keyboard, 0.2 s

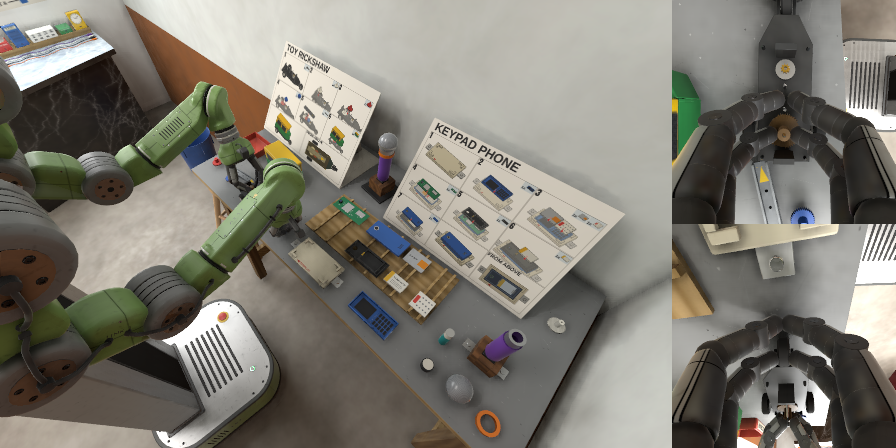R -160 696 506, -19 95 25, -79 0 -61, 0, tips 18 -7 146, 18 6 146, -18 11 146, -18 -13 147. L -252 667 624, 27 91 -33, -78 0 -62, 1, tips 18 10 147, 18 -7 147, -18 -13 146, -18 14 147. Base. Camera 721, -1 81 59, 100 1 0

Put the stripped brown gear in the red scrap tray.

L> a1 r4 x1 thumb 0 -4 1 index 0 1 0
